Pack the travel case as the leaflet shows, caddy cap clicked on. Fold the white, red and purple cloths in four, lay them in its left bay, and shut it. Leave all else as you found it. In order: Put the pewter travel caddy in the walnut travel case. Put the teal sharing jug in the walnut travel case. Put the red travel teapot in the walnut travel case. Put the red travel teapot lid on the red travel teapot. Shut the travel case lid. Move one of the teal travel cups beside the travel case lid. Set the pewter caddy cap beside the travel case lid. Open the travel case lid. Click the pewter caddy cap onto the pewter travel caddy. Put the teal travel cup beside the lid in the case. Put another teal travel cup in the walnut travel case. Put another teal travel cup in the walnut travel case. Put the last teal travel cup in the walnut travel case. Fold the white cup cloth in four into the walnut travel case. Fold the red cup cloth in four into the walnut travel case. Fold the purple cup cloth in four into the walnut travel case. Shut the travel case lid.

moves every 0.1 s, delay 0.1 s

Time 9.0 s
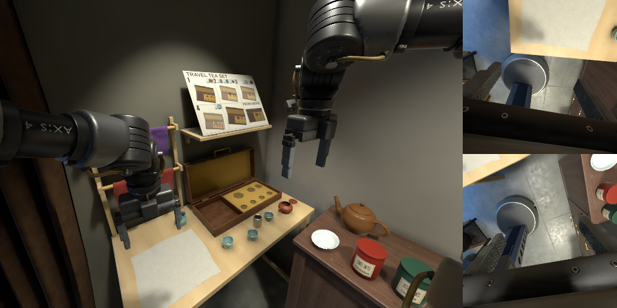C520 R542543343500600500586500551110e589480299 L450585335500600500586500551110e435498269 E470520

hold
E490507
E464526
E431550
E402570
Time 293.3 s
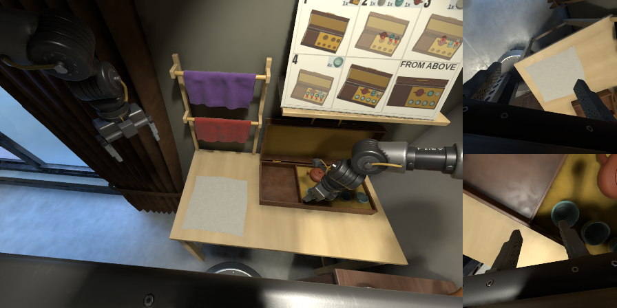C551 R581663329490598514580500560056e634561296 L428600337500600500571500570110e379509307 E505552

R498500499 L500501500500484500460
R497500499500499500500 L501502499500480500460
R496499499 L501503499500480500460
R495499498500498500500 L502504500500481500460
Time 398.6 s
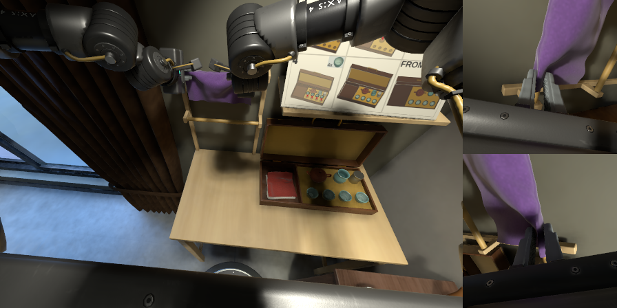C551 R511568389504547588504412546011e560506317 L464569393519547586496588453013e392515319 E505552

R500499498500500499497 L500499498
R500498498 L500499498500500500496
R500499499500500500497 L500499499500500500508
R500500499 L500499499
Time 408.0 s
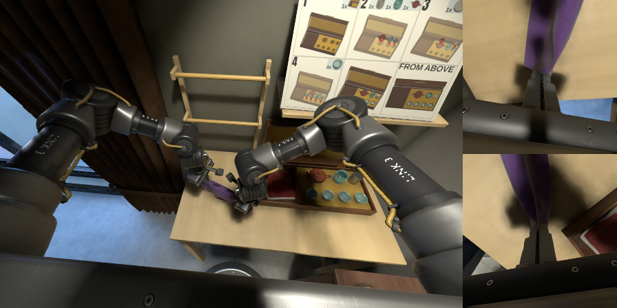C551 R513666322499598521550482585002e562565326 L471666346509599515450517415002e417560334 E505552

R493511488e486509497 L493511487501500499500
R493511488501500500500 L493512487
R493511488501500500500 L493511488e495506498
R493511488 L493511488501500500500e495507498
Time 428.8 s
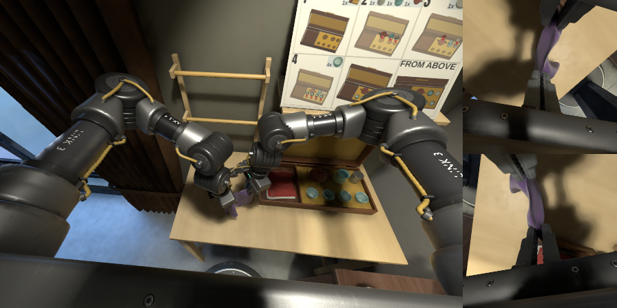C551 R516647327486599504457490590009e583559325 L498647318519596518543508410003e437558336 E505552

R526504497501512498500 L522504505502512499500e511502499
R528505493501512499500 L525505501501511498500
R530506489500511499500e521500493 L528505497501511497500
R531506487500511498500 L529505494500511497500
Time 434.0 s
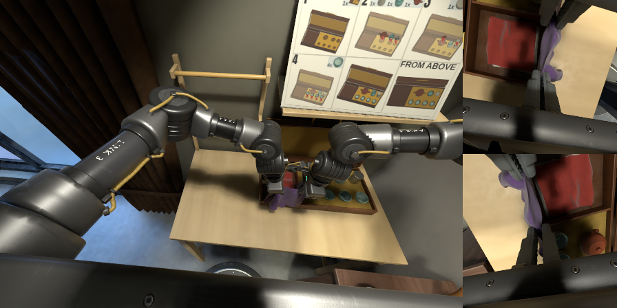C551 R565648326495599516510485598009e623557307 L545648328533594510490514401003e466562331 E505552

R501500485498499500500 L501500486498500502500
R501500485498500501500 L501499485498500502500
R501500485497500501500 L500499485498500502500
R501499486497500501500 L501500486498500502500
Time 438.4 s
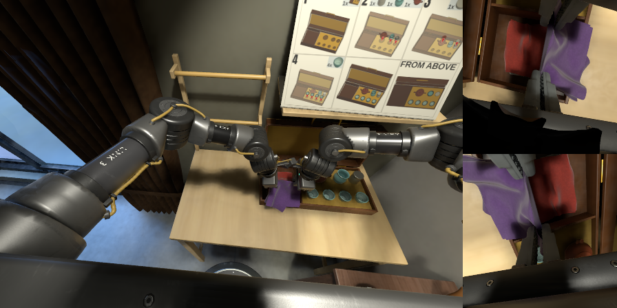C551 R566658341499597523509477597009e619564309 L546658343540590518491523403003e462569331 E505552

R501505513502500499500 L501505513502500499500
R500503508 L500503508
hold
hold
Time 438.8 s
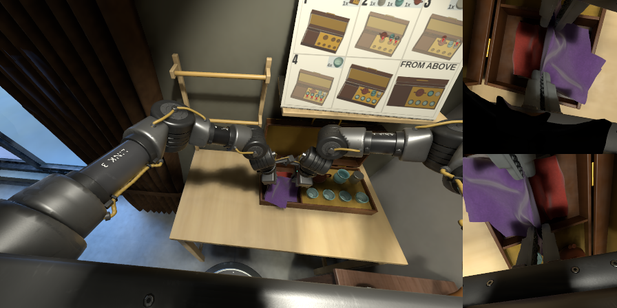C551 R566660346500597526509474596009e618565309 L546660348541589520491525404003e462571330 E505552

hold
hold
hold
hold
R499503503501501500500 L499503503501501499500
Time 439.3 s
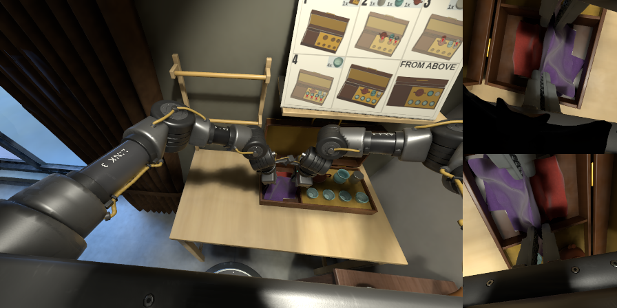C551 R566660346500597526509474596009e618565310 L546660348541589520491526404003e462571330 E505552

R498507505 L498506506501502499500
R498510506501502500500 L497508508501502500500
R497510507501502499500 L497508509501502500500
R498509507501502499500 L498508508501502500500
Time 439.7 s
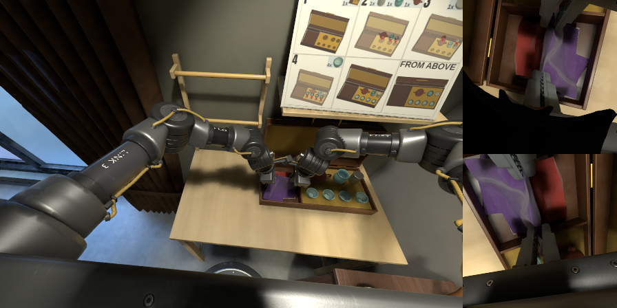C551 R566663348500596527510473596009e616567310 L546662350542589520489527404003e461572330 E505552

R498509507502502500500 L497507509502502500500
R498509507502502500500 L497507508
R497509506501502500500 L497508508501502500500e501502499
R498509506 L498508507e502502499
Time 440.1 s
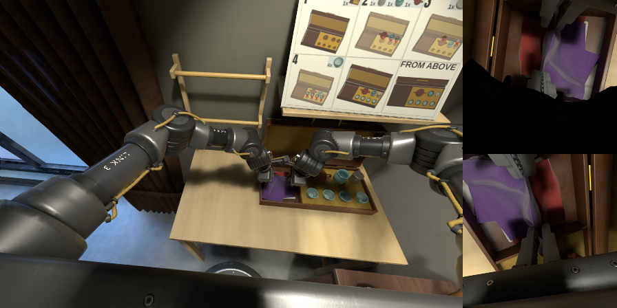C551 R565667351502596529513471595009e614570311 L545665354542588521487528405003e461574330 E505552

R498509506501501500500e493504503 L497508508501501500500e501503499
R498509506501501500500 L498509507501501500500
R497509506501502500500 L497509508
R498510506 L497509507501501500500
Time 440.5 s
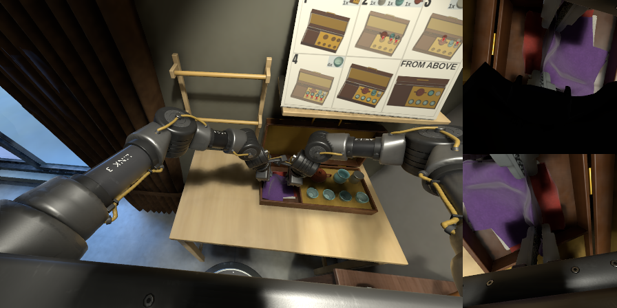C551 R564670354502595530515470594009e611572312 L544668357542588521485529406003e462575329 E505552

R497509506501501500500 L498508507
R498509506501501499500 L498508507501501501500
R498509506 L498508507501501501500
R499507505500501500506 L498507506
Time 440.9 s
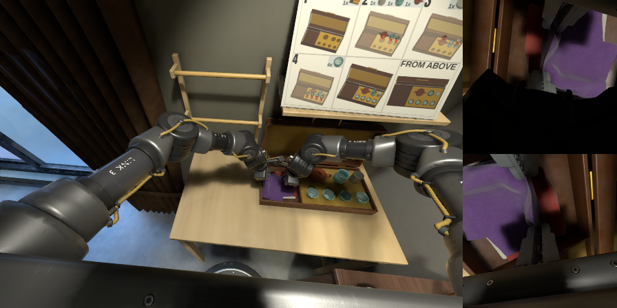C551 R563674356503595531516469594009e608575313 L543672360542588521484530406003e463578328 E505552

R499505505 L498506506501501500500
R499504504500501500500 L499505505
R499505504500501500506 L499504504500501500500
R500505504500501500500 L499504504
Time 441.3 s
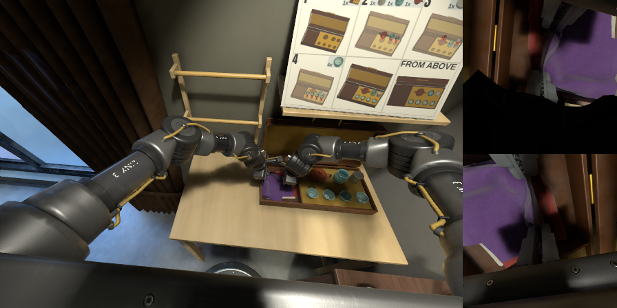C551 R562677358504595531517469593008e606576313 L542675362542588521482531407003e465580327 E505552

R500504504 L499504504500501500500
L500503503
L500501501
hold
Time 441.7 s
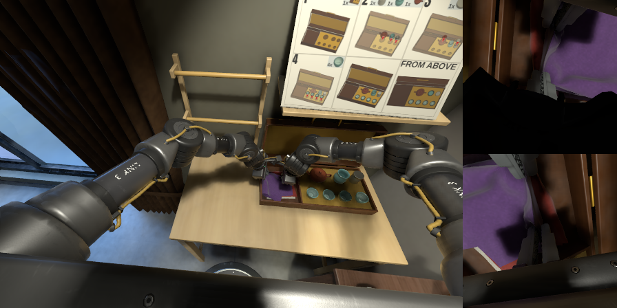C551 R562678360504595531518469593008e605578313 L542677364543588520481531407003e466581326 E505552

hold
hold
R500495496 L500495495499499500500
R500490491499499500500 L500491490
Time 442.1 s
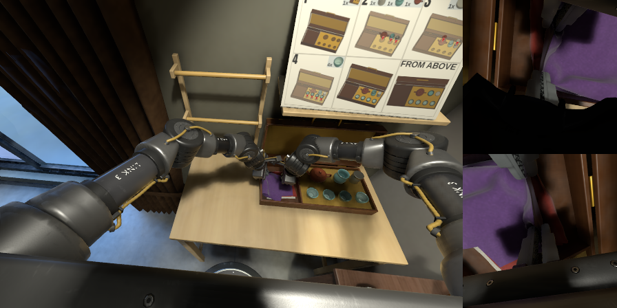C551 R562678360504595531518469593008e605578313 L542676364543588520481531407003e466581326 E505552

R500487488499498500500 L499488487499498500500
R500488487498498500500 L499489486498498500500
R500488487498498500500 L500489487
R500488488498498500500 L500489487498499500500
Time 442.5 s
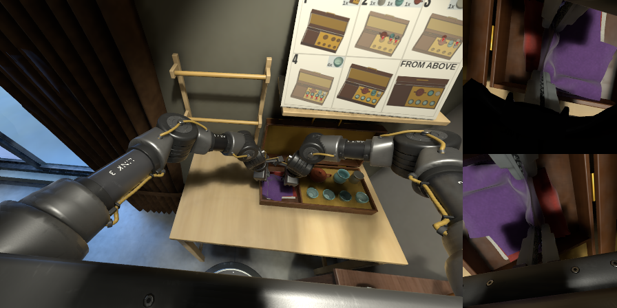C551 R562673355503596529516471594008e608575313 L542672359542588520484529406003e463578328 E505552

R501488489498498500500 L500489487498498500500
R500488489498498500500e506489500 L499489487e495491504
R500488488e505489500 L500489486499498500500e496490504
R500488487499498500500 L499489486498498500500
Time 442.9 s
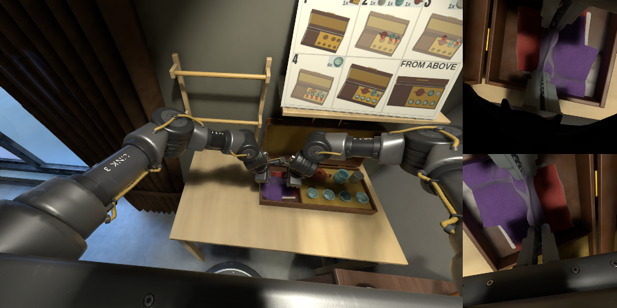C551 R562668350502596527513473595008e611572312 L542668353542589519486527405003e460575329 E505552

R499487486498498501500 L499488484
R498486484497498501500 L498486484498499501500
R497485483497499501500 L497485483498499502500
R498485483497499501500 L497485482497499502500
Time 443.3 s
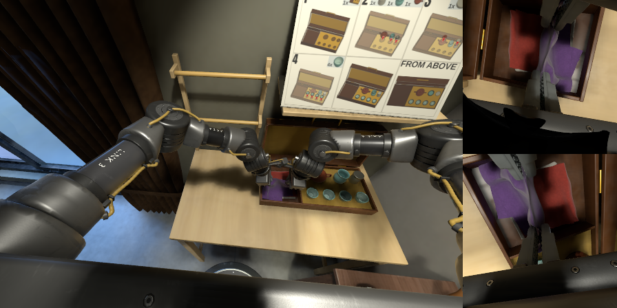C551 R562663344500597525511475596008e613568312 L542662347541590518488524404003e458572331 E505552

R498485483497499501500 L497485482497499502500
R497486483498499501500 L498486482498499502500
R497486482498499501500 L497486482498499502500
R497486482497499501500 L497486482498499502500
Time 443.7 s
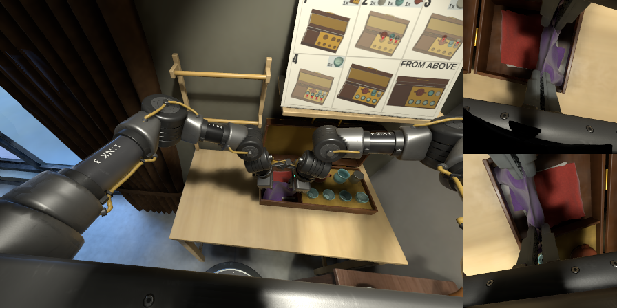C551 R561657337498598522510478597008e616564311 L541656339538591515489521403003e458568332 E505552

R498485483497499501500 L497485482497498502500e502486502
R497485483497498501500 L497485481497498502500
R491486485497497501500 L492485483498497502500
R485486487497495501500 L486485484498496501500
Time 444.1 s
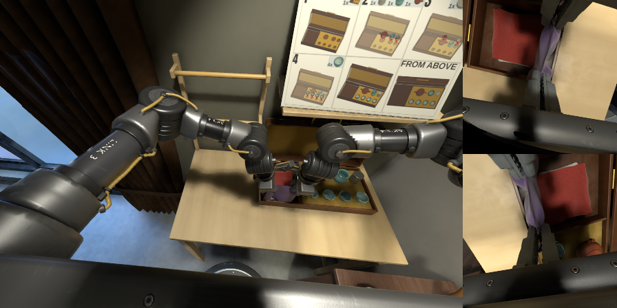C551 R560651330496598518509482598008e618560310 L539650332536593513491517402003e458563333 E505552

R481486488497494501500e488488509 L481486485497495501500
R480485489498494501500e487487509 L480486485497494501500
R480485489498494501500e484483510 L481486485497494502500
R482486488497495500500e482479512 L482486484497495502500
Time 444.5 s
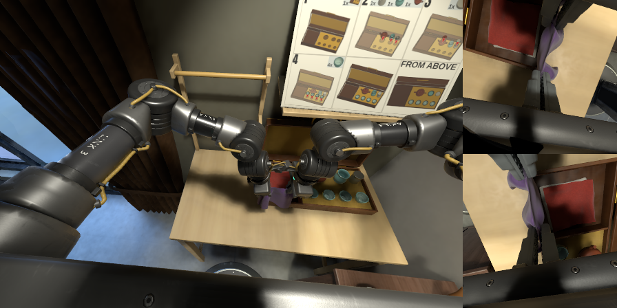C551 R552645325494599515501485599008e614556313 L532644325533593513499514401003e455559334 E505552

R483486488497495500500 L482486485498495502500
R482486489497494501500 L481486486498494501500
R477487496498492501500 L478487491498492501500
R472489504499491502500 L473489497498491502500
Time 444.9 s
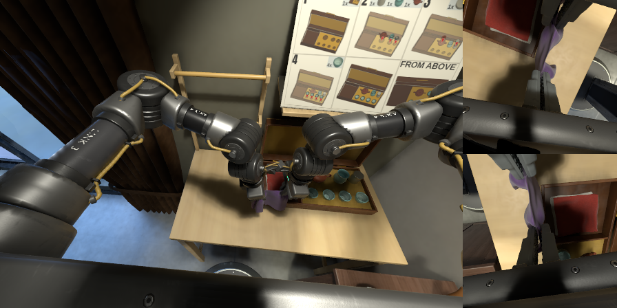C551 R545639321492599510493489599008e607550317 L524639320531594512507511401003e451555335 E505552

R469490508499490502500e476490510 L470490501498490502500
R468490509499489502500e477492509 L470491501499490502500
R469490508499489502500e477493508 L471490501499490502500
R469490507499490502500 L471490501499489502500
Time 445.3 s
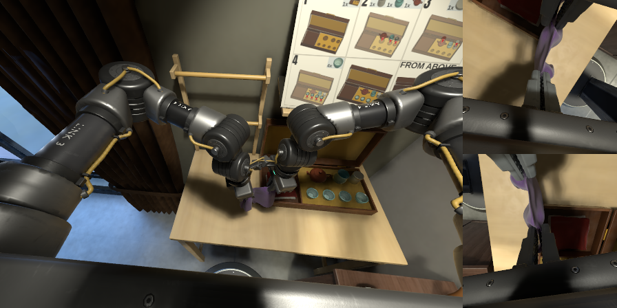C551 R532635324488599507479490597008e598546321 L513635319527595515521509403003e444551336 E505552

R470489508499490502500 L472489501499489502500
R469490509499490502500 L471490501499490502500e485484500
R471489513500490502500 L473490506499491502500e485478499
R473489516501491501500 L475490511500491503500e487472498
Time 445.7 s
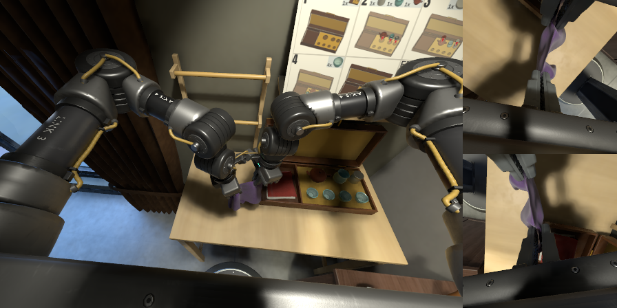C551 R519631327485599504465491593008e588544324 L501630320522596517535509407003e437545337 E505552

R475489518501492501500 L477489513500492503500e484476498
R475489518501493502500 L478489513500492502500e483482497
R475489518501493502500 L478489513501492502500
R475489518501492502500 L477490513501492502500
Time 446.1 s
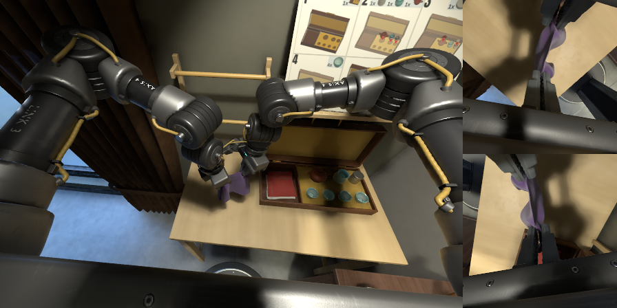C551 R509626335483598503455489589008e579541326 L491626326517597520545510411003e430536336 E505552

R475489518501492502500 L477489513501492502500
R474489519501492502500 L477489514500492502500
R474489518501492502500 L477489514500492503500
R476489517501493502500 L478489513501492503500e485483495
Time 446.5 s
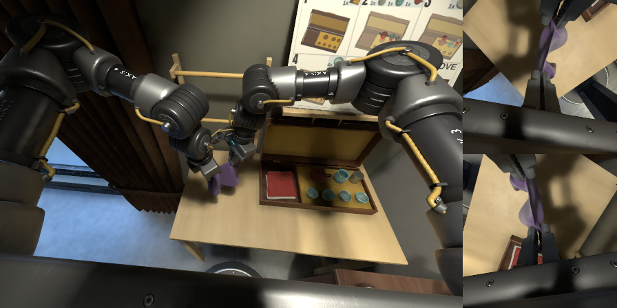C551 R498622342480598502445487583008e571538326 L482621331512597522555512417003e423531334 E505552

R486493510501496501500 L486494507e493485496
R495497504
L501500500
L502499500
